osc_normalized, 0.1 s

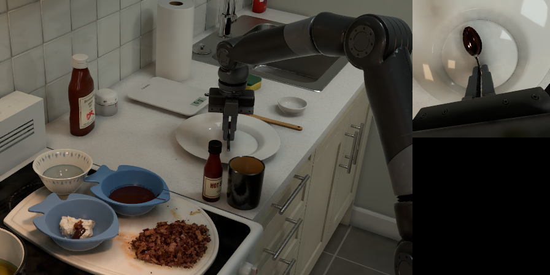R 218 -627 27, -2 -1 -100, -95 33 2, 6. Camera 748 709 809, -29 -83 -48, -95 30 6

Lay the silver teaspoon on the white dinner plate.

[0.000, -0.001, -0.017, 0.000, 0.000, 0.000, 1.00]
